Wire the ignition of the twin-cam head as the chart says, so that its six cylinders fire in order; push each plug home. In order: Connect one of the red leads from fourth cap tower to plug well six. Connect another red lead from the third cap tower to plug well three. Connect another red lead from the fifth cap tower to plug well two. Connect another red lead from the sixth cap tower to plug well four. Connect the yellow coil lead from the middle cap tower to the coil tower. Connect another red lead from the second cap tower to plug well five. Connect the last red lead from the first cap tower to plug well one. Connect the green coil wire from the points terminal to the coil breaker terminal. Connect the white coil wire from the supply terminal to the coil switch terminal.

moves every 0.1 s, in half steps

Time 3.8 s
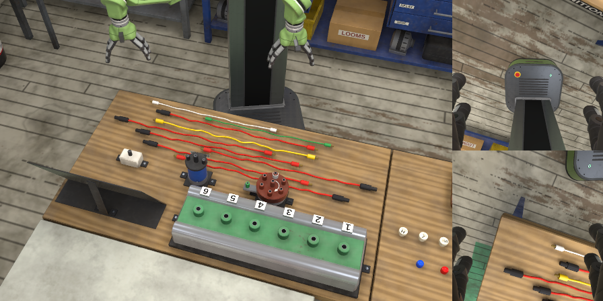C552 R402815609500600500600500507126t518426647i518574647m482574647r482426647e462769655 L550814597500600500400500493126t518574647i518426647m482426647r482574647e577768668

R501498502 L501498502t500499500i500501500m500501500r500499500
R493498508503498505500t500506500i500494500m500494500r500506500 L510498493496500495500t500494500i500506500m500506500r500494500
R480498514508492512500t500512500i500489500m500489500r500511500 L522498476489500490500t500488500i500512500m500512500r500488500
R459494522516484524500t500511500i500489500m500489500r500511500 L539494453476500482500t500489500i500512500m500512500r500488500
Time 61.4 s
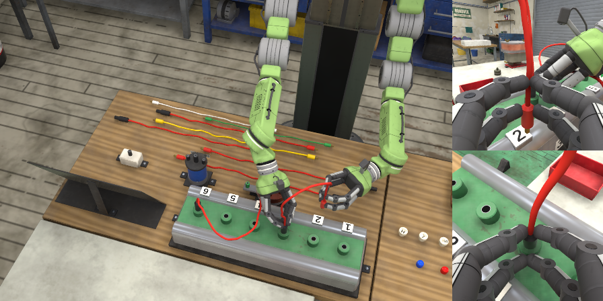C552 R533823439527570434408499462004t519494647i518514647m482505648r482493648e530769556 L564812451416500446446500584000t519509645i518494644m482488646r482512646e631797559

Rt499492499i500502499m500508498r500493498
Rt499487500i500506500m500515499r500487499
Rt500486500i500507500r500487500
Rt500492501i500507501m500511501
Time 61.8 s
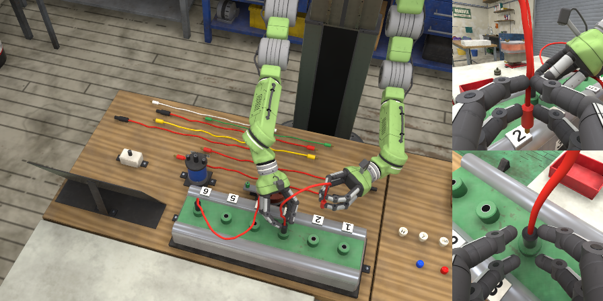C552 R533824439527570434408499462023t518480647i518519647m482517647r482482646e530769556 L564812451416500446446500584000t519509645i518494644m482488646r482512646e631797559

Rt500497500i500503500m500506500
Rm500504500
Ri500499500m500503500
hold
Rm500501500
hold
Rm500499500
hold
R500496504m500498500
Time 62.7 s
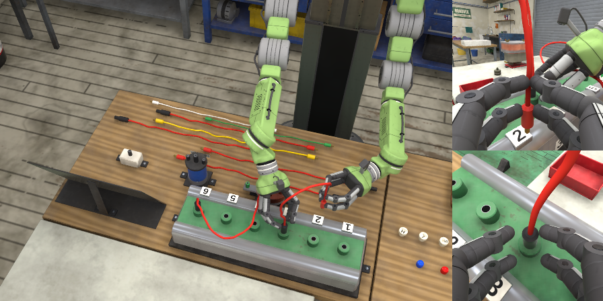C552 R533823439527570434408499462025t518479647i518520647m482522647r482479647e530769556 L564812451416500446446500584000t519509645i518494644m482488646r482512646e631797559

R496490511
R493480519
R489466532m500499500
R486452540501500502500
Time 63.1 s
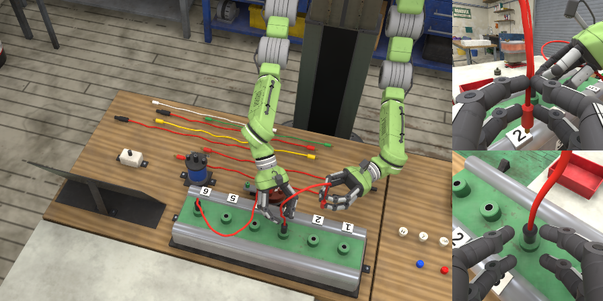C552 R531819442527570434408499462025t518479647i518520647m482521647r482479647e530771560 L564812450416500446446500584000t519509645i518494644m482488646r482512646e631797559

R487436542506500504500
R488418536513498505500e496476506
R490404527519498507500e495456480 L498498505
R493392514524500509500e495426462 L494498512e499498498
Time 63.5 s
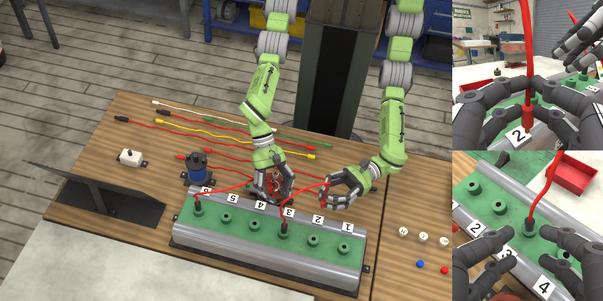C552 R529806450525575438408499462025t518479647i518520647m482520647r482479647e530767563 L564812451416500446446500584000t519509645i518494644m482488646r482512646e631797559

R497386508529500510500 L485500525i500534476e498508519
R499384507532500511500 L476500542
R499382507532500511500 L463498562503500501500
R497382508530500512500 L453496578
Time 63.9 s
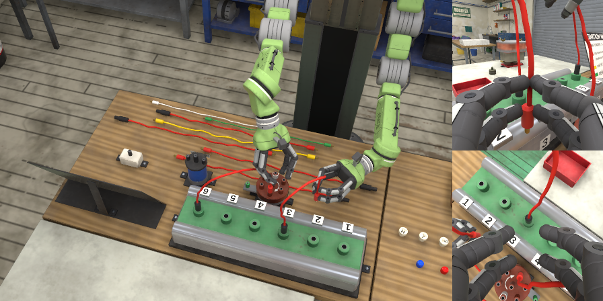C552 R527780451517589457408500462025t518479647i518520647m482520647r482479647e530744552 L559812459416501446446499584000t519509645i518494644m482488646r482512646e631799567

R500396509527500511500e502396444 L446498583501500502500m500540473
R502412508522500509500e504416452 L443500576501502502500e500508529
R498438505516500506500e503438465 L442504554503502501500
R500458504511500504500e500458478 L443508534
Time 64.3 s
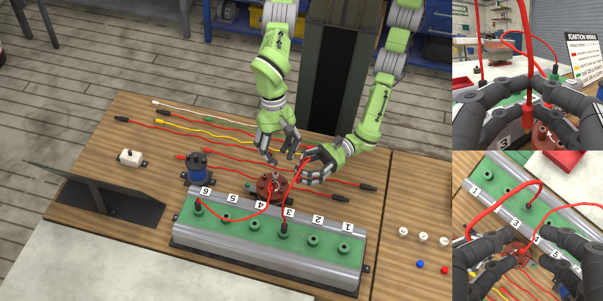C552 R527761453511596473408500462025t518479647i518520647m482520647r482479647e531725543 L547812474416501446446497584000t519509645i518494644m482488646r482512646e631800577

R500482504 L449512513
L460512499
L472506493
R502498504 L481504493
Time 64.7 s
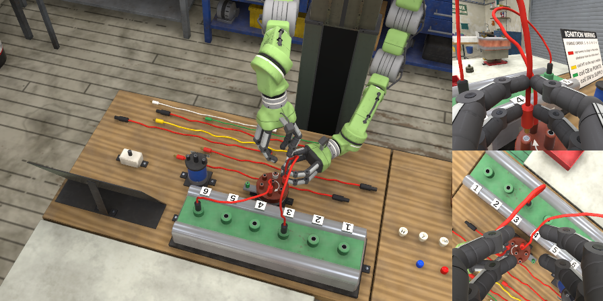C552 R527759453510596475408500462025t518479647i518520647m482520647r482479647e531723542 L538815474416501446446497584000t519509645i518494644m482488646r482512646e628800575

L492502497
L498500501t500474485r500460474
hold
hold
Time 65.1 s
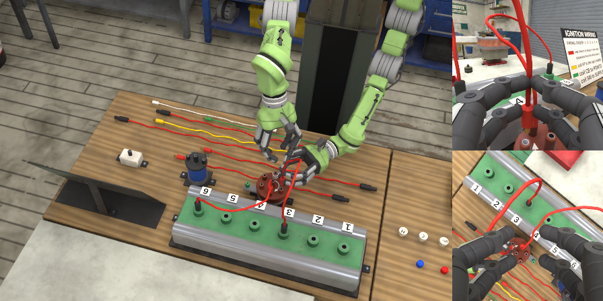C552 R527759453510596475408500462025t518479647i518520647m482520647r482479647e531723542 L536816474416501446446497584000t519509645i518494644m482488646r482513646e627800574

Lt500475485i500533477m500540474
Li500532478m500539475r500461476
Lt500476486m500538476r500462476
Li500531479
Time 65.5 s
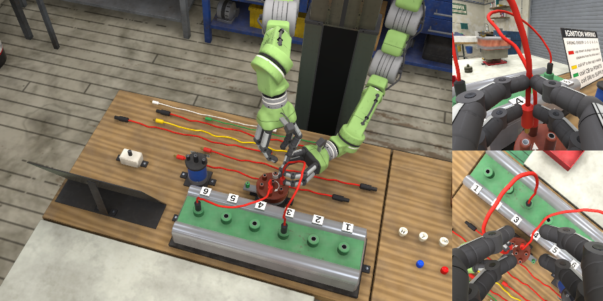C552 R527759453510596475408500462025t518479647i518520647m482520647r482479647e531723542 L536816474416501446446497584000t519509645i518494644m482488646r482513646e627800574

Lt500477486r500462477
Lr500463477
L501498502i500530480m500537477
L501500502
L501504502494500501500
L499510503489500501500
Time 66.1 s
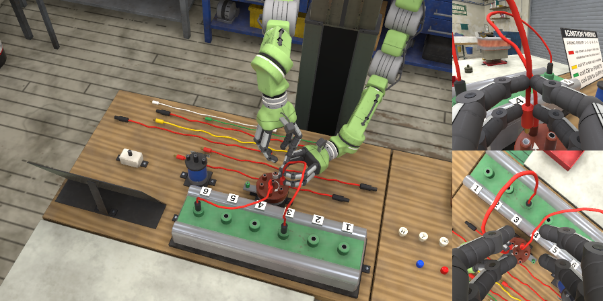C552 R527759453510596475408500462025t518479647i518520647m482520647r482479647e531723542 L536816474416501446446497584000t519509645i518494644m482488646r482513646e627801573

L499512503m500538476
L501512502
L501510502
L502510504
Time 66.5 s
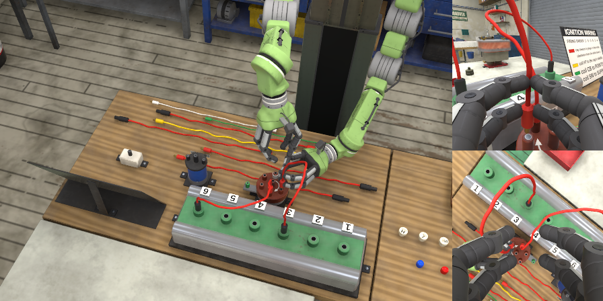C552 R527759453510596475408500462025t518479647i518520647m482520647r482479647e531723542 L536819474416498446446501584000t519509645i518494644m482488646r482513646e627801573

L500510504
L499508503
L501508502
L501508502
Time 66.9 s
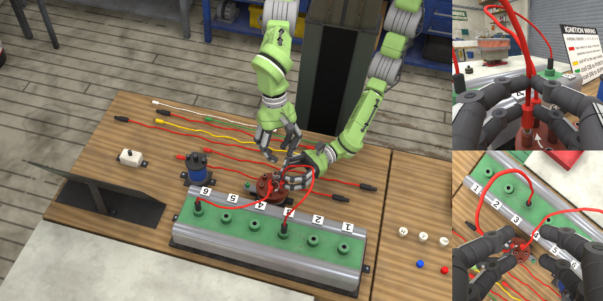C552 R527759453510596475408500462025t518479647i518520647m482520647r482479647e531723542 L536821474416498446446501584000t519509645i518494644m482488646r482513646e626802572

L501506502
hold
hold
hold
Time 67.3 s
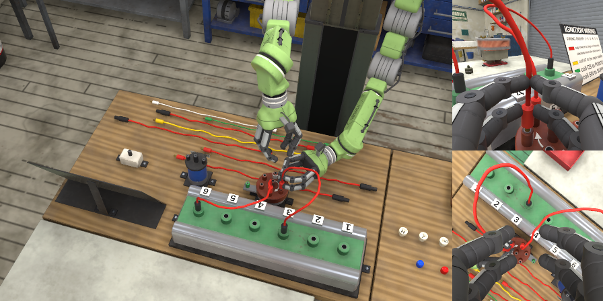C552 R527759453510596475408500462025t518479647i518520647m482520647r482479647e531723542 L536821474416498447447501584000t519509645i518494644m482488646r482513646e626802572

hold
L502514504
L504524505t500466476i500542463m500549459r500451460
L505530506t500461468i500548451m500554446r500445447
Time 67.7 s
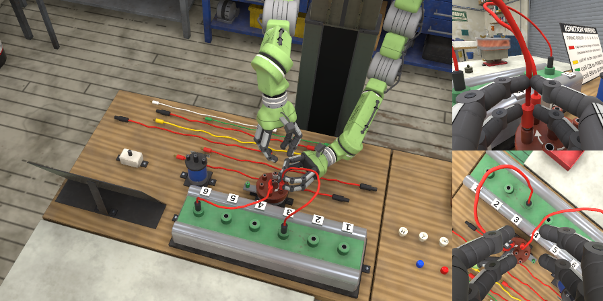C552 R527759453510596475408500462025t518479647i518520647m482520647r482479647e531723542 L536822474416498447447501585000t519509645i518494644m482488646r482513646e626802572

L505534506t500460467i500548450m500554445r500445446
L505542506m500554445
L506548508
L503540505i500548450m500552448
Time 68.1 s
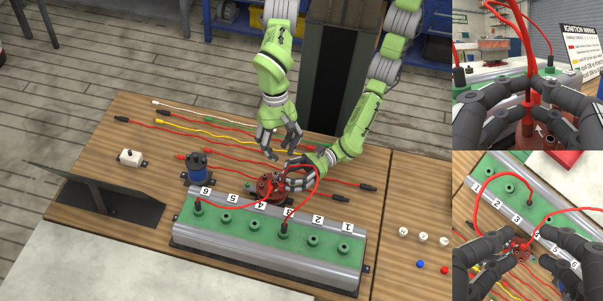C552 R527759454510596475408500462025t518479647i518520647m482520647r482479647e531723542 L537824474416496447447501584000t519509645i518495644m482491644r482511645e626802571

R496502497 L503538505
L500532504
L499522503
L498514501
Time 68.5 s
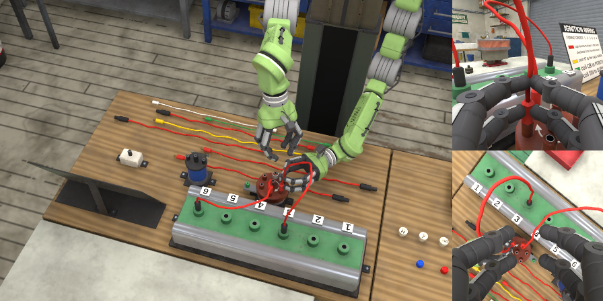C552 R527759454510596475408500462025t518479647i518520647m482520647r482479647e531723542 L537824474416496447447501585000t519509645i518495644m482491645r482511645e626802571

L497508499
L497506499
hold
hold
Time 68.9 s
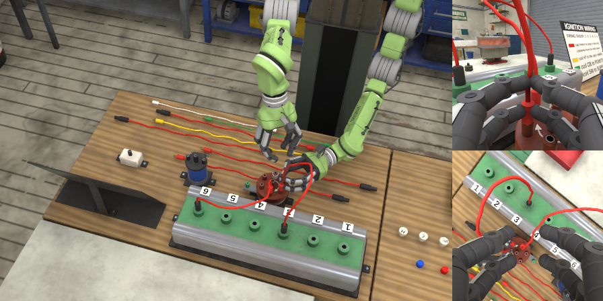C552 R527759453510596475408500462025t518479647i518520647m482520647r482479647e531723542 L537824474415498447447500585000t519509645i518495644m482491645r482511645e626802572

hold
hold
hold
R488496512t500501500i500499500m500499500r500501500 L496504502
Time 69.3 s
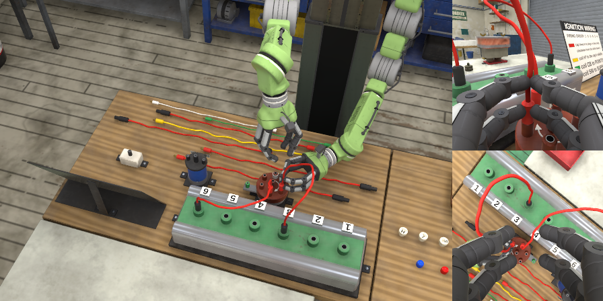C552 R527759453510596475408500462025t518479647i518520647m482520647r482479647e531723542 L537824474415498447447500585000t519509645i518495644m482491645r482511645e626802572

R476490529t500503499i500496499m500496499r500504499 Lt500466474i500543460m500547458r500451458
R460490552t500508497i500488496m500488496r500512496 L496502500t500484490i500522486m500526484r500472484
R450492572t500503499i500496499m500496499r500504499 L496500500t500504500i500494501m500498500r500500499
R443500591t500499501i500503501m500503501r500498501 Lt500510502i500486503m500490502r500508502
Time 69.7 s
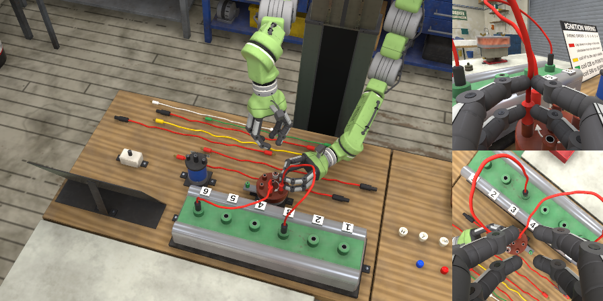C552 R520757463510596474408499462012t518485645i518513644m482512644r482487644e528727549 L537824474415498447447500585000t519511645i518495644m482491645r482511645e626802572

R440508602r500494502 L498500501t500510502i500483503m500488502r500510501
R440514606503498501500 L501498502t500508502m500489502r500509502
R445518608 L507496506t500502500i500495501m500496501r500504501
R450526605504494500500 L520492515i500501500r500500501
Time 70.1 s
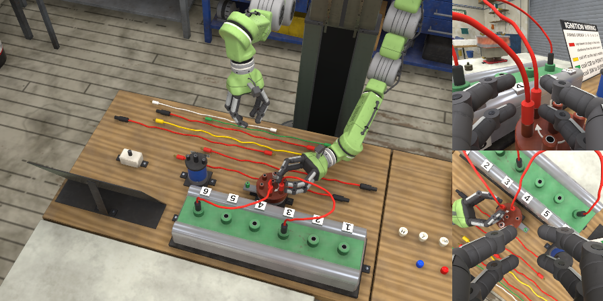C552 R507760484510596474408499461021t518482646i518519646m482518646r482481646e524735566 L537824474415499447447500585025t519520647i518479647m482479647r482521647e626802572

R453536597505488502500e484542556 L533490524i500502500m500502500r500498500
R458556584507482506500 L546490531
R461578567510474506500 L553490532501500497500
R466594554510468506500 L551496529501500493500
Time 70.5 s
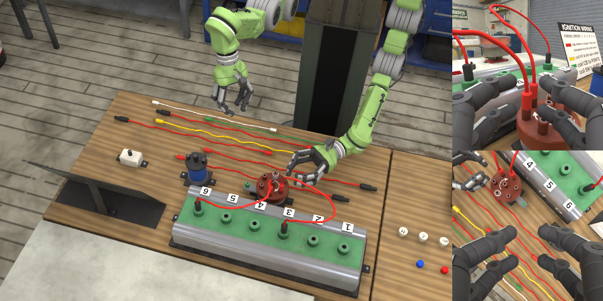C552 R498771502510597478414497449021t518482646i518519647m482519646r482481646e522746578 L546822480416500446446501584022t519519646i518481647m482481647r482519647e632804581

R469604546511466508500 L544502523500502487500t500501500i500499500m500499500r500501500
R470610543511464508500 L535508517503504479500
R471610542509462509500e500564520 L530512512503506470500e504496509
R471610542509462509500e501564521 L524514509503506465500
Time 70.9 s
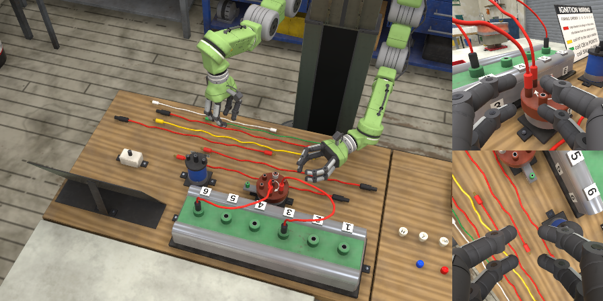C552 R491794512509599487431497428021t518482646i518519647m482519646r482481646e521760582 L554825484415514449450507586024t519520646i518480647m482480647r482520647e635803587

R473610541509464509500 L521516508504506461500
R473608541507464510500 L520518506504508458500
R473610541507464510500 L520518504506508457500
R474606539507466510500 L520516504506506457500
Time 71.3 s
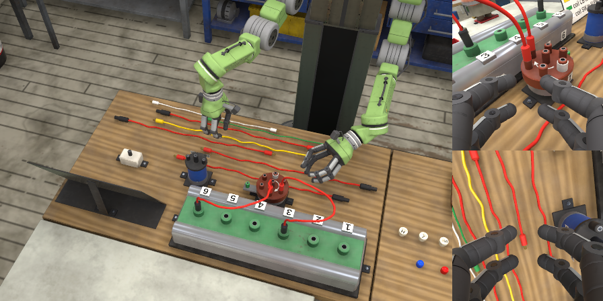C552 R485815520505600494450498414021t518482646i518519647m482519646r482481646e522775587 L558829485419537454457517589024t519520646i518480647m482480647r482520647e635799586

R479602534506470508500 L520518506504506458500
R483590526505476506500 L520514506505508460500
R491576518503484505500e504542509 L520508504507508459500
R497550508 L523502502504508458500
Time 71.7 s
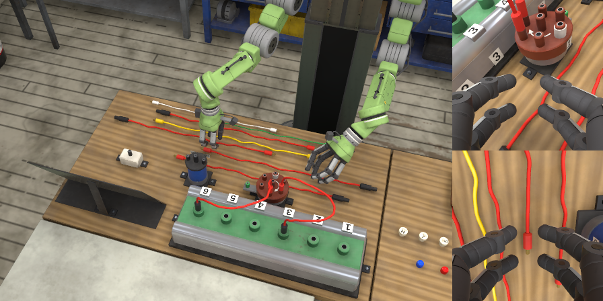C552 R480838526501600500469500405021t518482646i518519647m482519646r482481646e523785590 L563833486435564460470526592024t519520646i518480647m482480647r482520647e633797583

R500530504501498502500 L525496501504508458500
R501510502 L527490501504506458500
L527490501506506457500
R503500501e500502500 L527488501506508457500e477464465
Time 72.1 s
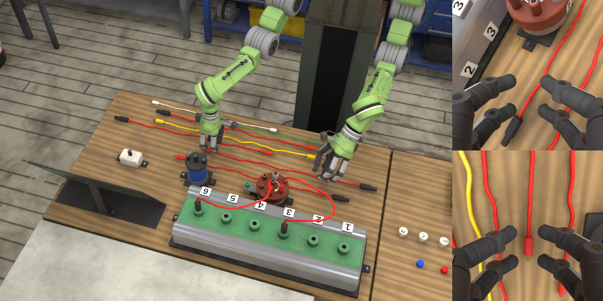C552 R480843527500600500470500405021t518482646i518519647m482519646r482481646e523787590 L569833486456583466483530594024t519520646i518480647m482480647r482520647e630794577

L524488500505508460500
L527488501504506458500
L527490501506506457500
L524488500507508459500
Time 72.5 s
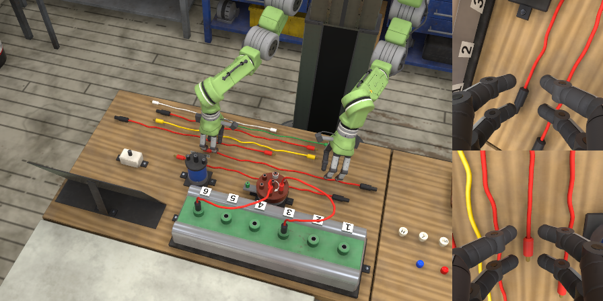C552 R480843526500600500470500405021t518482646i518519647m482519646r482481646e523787590 L574831486479593470496530595024t519520646i518480647m482480647r482520647e625788570

L524490500505508460500
L525490501504508458500
L528492502504506458500
L526494503504506458500
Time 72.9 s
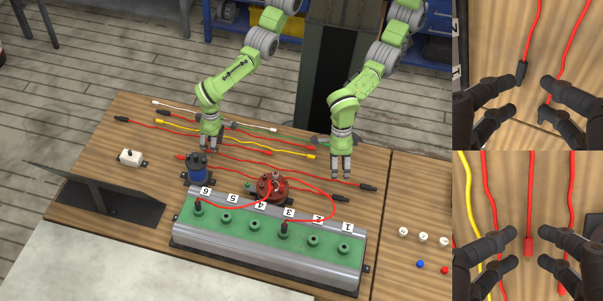C552 R480843526500600500470500405021t518482646i518519647m482519646r482481646e523787591 L581829486507596475510525596024t519520646i518480647m482480647r482520647e618783564

L525498506504508458500
L526502508504508458500
L527504510505506460500
L527504510505506460500
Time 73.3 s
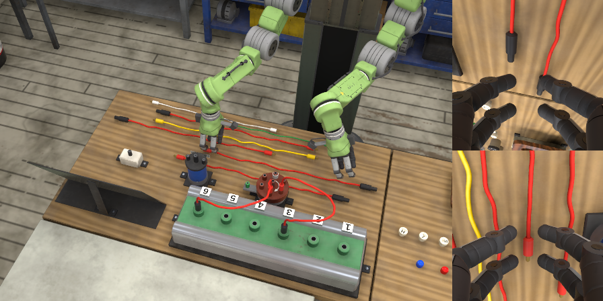C552 R480843526500600500470500405021t518482646i518519647m482519646r482481646e523787591 L587829488538590477522515596024t519520646i518480647m482480647r482520647e613781561

L527508511505506460500
L523514511504506463500
L522520509503506465500
L517528508502506472500
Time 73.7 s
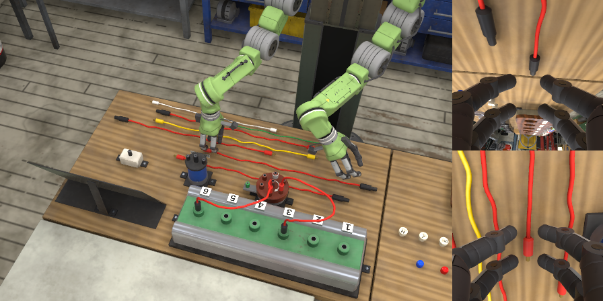C552 R480843526500600500470500405021t518482646i518519647m482519646r482481646e523787591 L593831489561576478530504595024t519520646i518480647m482480647r482520647e608780560

L512534507502504481500
L507534506
L505528502
L503516501500500500500
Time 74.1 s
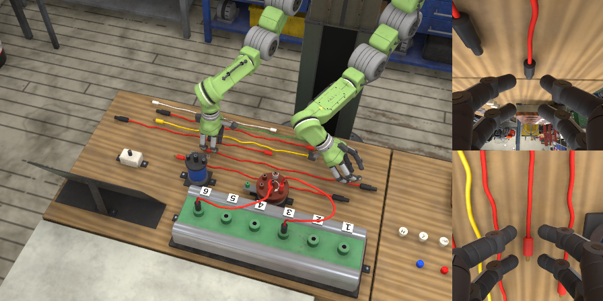C552 R480843526500600500470500405021t518482646i518519647m482519646r482481646e523787591 L595838490567571478531500595024t519520646i518480647m482480647r482520647e606782559

hold
hold
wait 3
R504498500
hold
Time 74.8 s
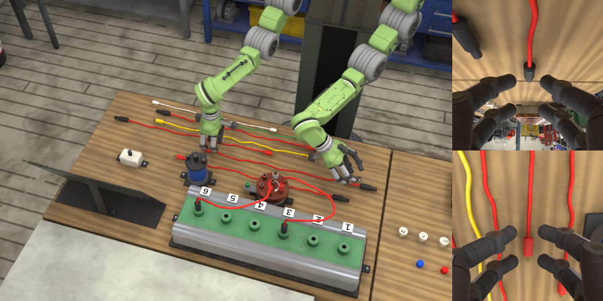C552 R480843526500600500470500405021t518482646i518519647m482519646r482481646e523787590 L595839490567571478531500595024t519520646i518480647m482480647r482520647e606782559

hold
hold
R503508501500502500500 L515506499
R502518499500504500500 L529514495500498500500
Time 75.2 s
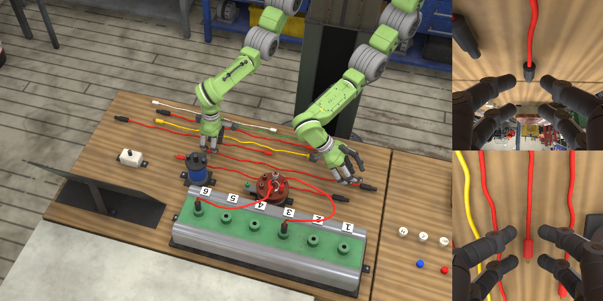C552 R480843526500600500469500405021t518482646i518519647m482519646r482481646e523787590 L595840490567571478531500595024t519520646i518480647m482480647r482520647e606782559

R504526500 L538526491
R504530500498504501500 L541534489500498500500
R504532500 L539536493
R503528501500504500500 L529534495
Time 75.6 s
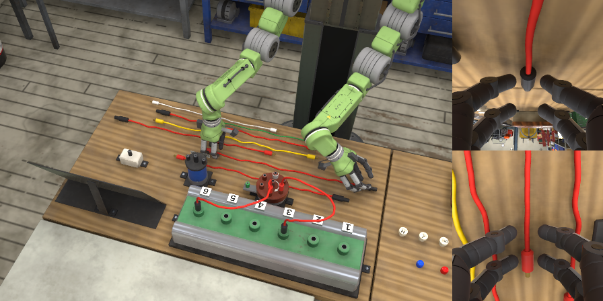C552 R481851526500600500467500406021t518482646i518519647m482519646r482481646e523789591 L604847488568571479530499596024t519520646i518480647m482480647r482520647e610785559

R503522501 L515524499498500501500
R501512502 L505514502
R502508504 L501508502
hold
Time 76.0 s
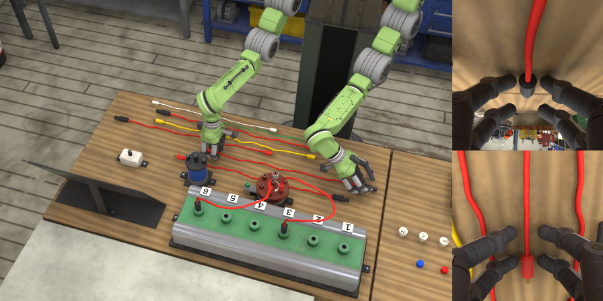C552 R481852526500600500466500406021t518482646i518518646m482518646r482481646e523789590 L605849487567571479530501596024t518520646i518480646m482480647r482520647e610786558

R503508501500500500500m500501501
Rt500504500i500496500m500496500r500504500 Lt500496501i500504501m500506500r500494500
hold
Ri500496500m500496500 Lt500495500i500505500r500494500
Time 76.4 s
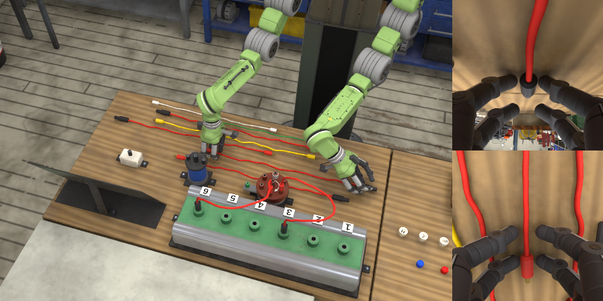C552 R481852526500600500466500406016t518484646i518516646m482516646r482484646e523789590 L605849487567571478530501595020t518518647i518481647m482484647r482516647e610786558

Rt500504500i500496500m500496500r500504500 Lt500494500i500506500m500506500r500494500
Rt500504500i500496500m500496500 Lt500493500i500506500m500506500r500494500
R502508504t500504500i500496500m500496500r500504500 Lm500506500r500494500
Rt500507497i500490496m500489496r500511496 Lt501499499i500502499m500506499r500493499
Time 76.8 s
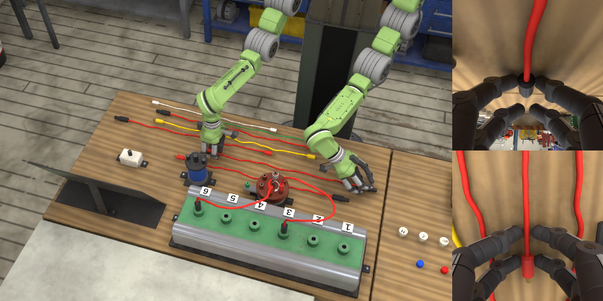C552 R480852526500600499466499406009t518487646i518512646m482514646r482485646e523789590 L605849487567571478530501595015t518514648i518483648m482490647r482510647e610786558

Rt500524486i500467479m500465479r500535479 Lm500506500
Rt500536473i500452458m500449457r500551457 Lt501487495i500517494m500513494r500487494
Rt500532478i500456464m500453463r500547464 Lt501470484i500541477m500535475r500465475
Rt500534475i500454459m500450458r500549459 Lt500457469i500556453m500549451r500451450
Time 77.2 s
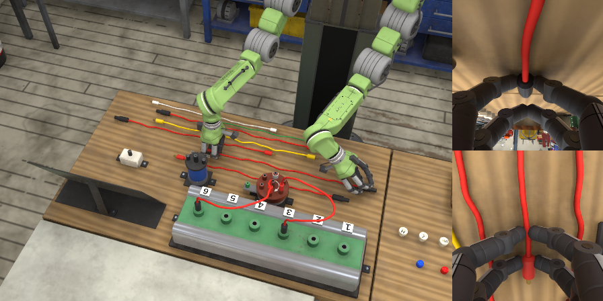C552 R480853525500600499466499406001t518491644i518508644m482512645r482489645e523790590 L605849487567571478530501595012t518511646i518483647m482495645r482505645e610786558

Rt500534475i500453459 Lt500456464i500559444m500550444r500449443
R504500505 L503502505m500549446
R504492505 L503494505t501458465i500558445r500450445
R505480502 L500482504t501459467m500549447
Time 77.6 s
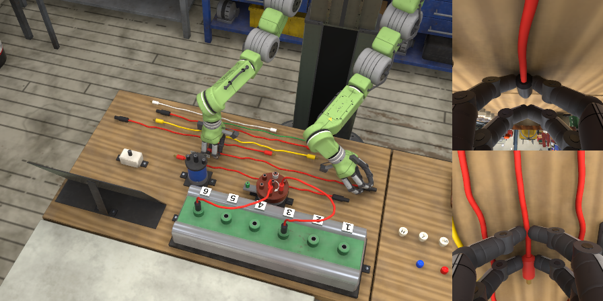C552 R481852526500600500466500406001t519492644i518508644m482512645r482489645e523790591 L605849487567571479530500595011t519509645i518483646m482496644r482504645e611786559

R504464500 L497466504t500460470i500558448m500548451r500451450
R507458501 L497458504t499465476i500554457m500544460r500455459
R507458501 L497458504t499469481i500549465m500539468r500460467
R506468499 L497470504t500475486i500543474m500533477r500466476
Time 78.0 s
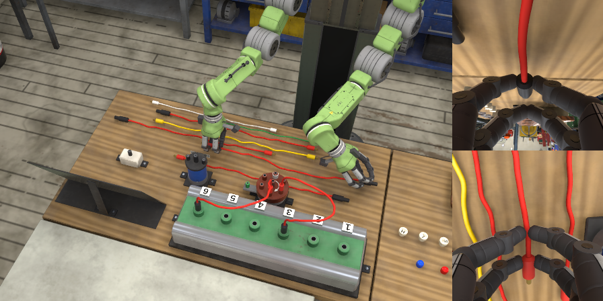C552 R482844526500600499466499406001t519492644i518508644m482512645r482489645e524788591 L604841488567571479530500595011t518510646i518483646m482496645r482505645e611785560

L501486502t500479489i500537480m500527483r500472482
hold
R501500502
hold
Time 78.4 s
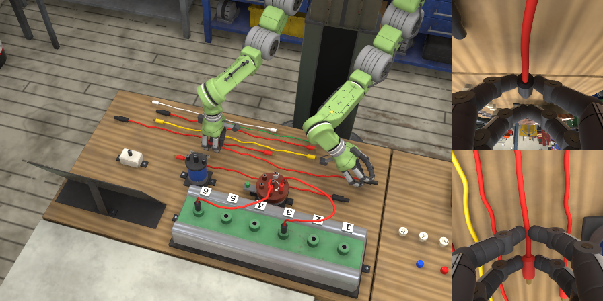C552 R482843525500600500466500406001t519492644i518508645m482512645r482489645e524787590 L604840488567571479530500595012t518511646i518483647m482495645r482505645e611784560

hold
hold
hold
hold
R503490501 L503488501
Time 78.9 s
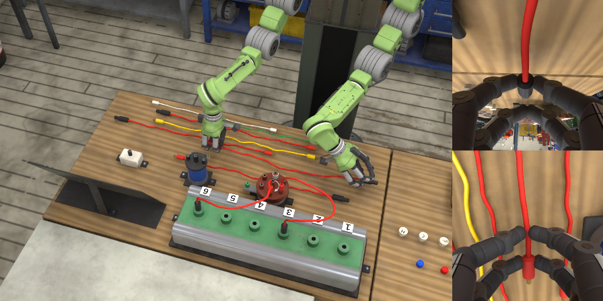C552 R482843525500600500466500406001t519492644i518508645m482512645r482489645e524787590 L604840488567571479530500595012t518511646i518483647m482495645r482505645e611784560

R503482501499500498500 L502476499499498503500
R509474500496502495500 L499460494499496507500
R513468500492504493500 L495450485498492514500
R521464499488508488500 L492444473495488522500
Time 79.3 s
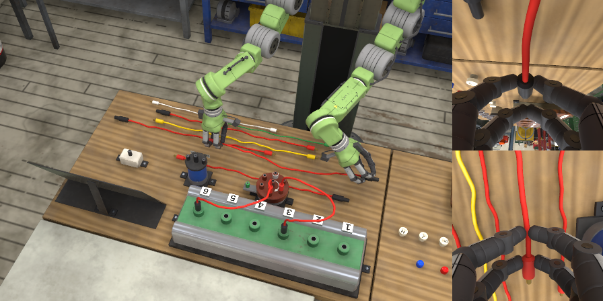C552 R484837525504600495464497407001t519492644i518508645m482512645r482489645e524786591 L603831485563575481526504597012t518511646i518483647m482495645r482505645e611782559

R527462496482510482500 L490444465493484528500
R532464494478512477500 L486446462491484533500e502480471
R537468494477514475500 L486446462492484535500
R539470493476514474500 L487446464492482535500
